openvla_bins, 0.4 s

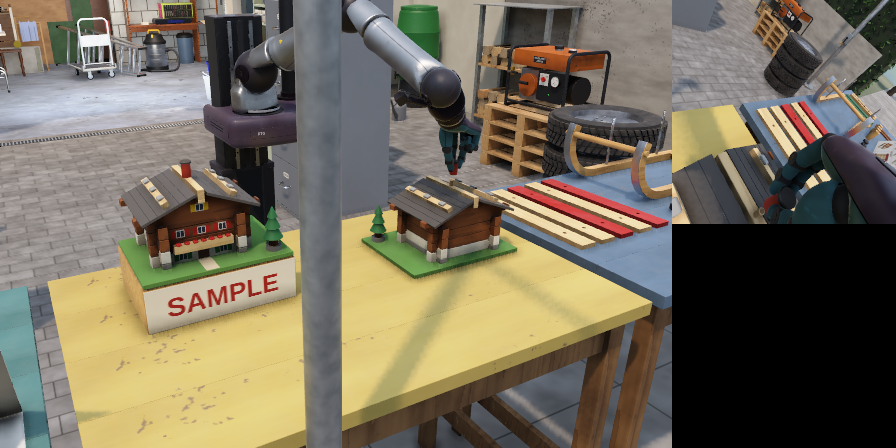R 264 -136 1384, 6 88 47, 53 -43 73, 8, tips 15 36 124, 23 58 125, 5 61 125, -10 43 56, -22 42 51. Base. Camera 616, 0 -92 -38

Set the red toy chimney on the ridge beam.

124 135 130 125 129 125 0 128 128 128 128 128 128 128 128 128 128 128 128 128 128 128 128 128 128
